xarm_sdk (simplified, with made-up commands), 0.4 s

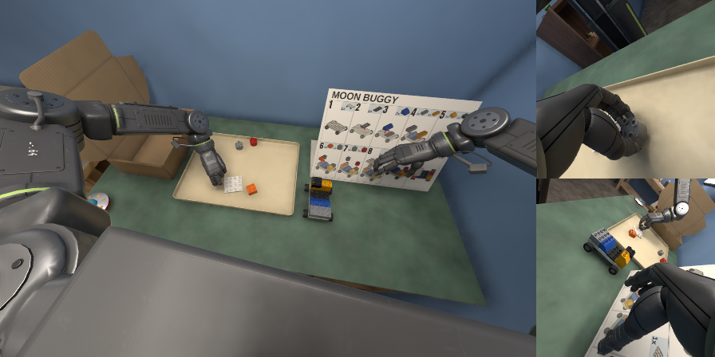R 489 -282 129, 0 0 -100, -11 99 0, 80, tips 13 -7 104, 18 85 106, 3 85 106, -11 86 102, -23 83 88. L 399 276 28, 0 0 -100, 74 67 0, 25, tips 13 -19 104, 20 -57 105, 5 -56 105, -8 -34 51, -17 -33 47. Camera 120 16 581, 50 12 -86, 23 -97 0
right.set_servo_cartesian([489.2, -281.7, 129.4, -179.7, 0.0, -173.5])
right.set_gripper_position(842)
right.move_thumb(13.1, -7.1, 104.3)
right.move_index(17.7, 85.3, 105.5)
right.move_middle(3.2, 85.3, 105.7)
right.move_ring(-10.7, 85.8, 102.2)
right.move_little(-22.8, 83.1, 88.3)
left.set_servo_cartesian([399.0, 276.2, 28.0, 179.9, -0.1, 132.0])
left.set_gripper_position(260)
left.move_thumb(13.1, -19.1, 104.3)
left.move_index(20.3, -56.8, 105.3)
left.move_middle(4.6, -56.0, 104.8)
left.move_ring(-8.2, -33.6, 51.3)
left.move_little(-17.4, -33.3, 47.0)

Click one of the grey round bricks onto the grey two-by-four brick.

right.set_servo_cartesian([489.0, -281.9, 129.4, -179.7, 0.0, -173.5])
right.set_gripper_position(843)
right.move_thumb(13.1, -7.3, 104.6)
right.move_index(17.7, 86.0, 105.5)
right.move_middle(3.2, 85.5, 105.7)
right.move_ring(-10.7, 86.0, 102.2)
right.move_little(-23.1, 84.7, 87.2)
left.set_servo_cartesian([389.7, 207.6, 75.3, 179.9, -0.1, 133.3])
left.set_gripper_position(103)
left.move_thumb(15.1, -41.6, 97.9)
left.move_index(18.5, -45.3, 102.3)
left.move_middle(4.4, -46.2, 101.0)
left.move_ring(-8.2, -33.5, 48.7)
left.move_little(-17.6, -33.4, 44.6)
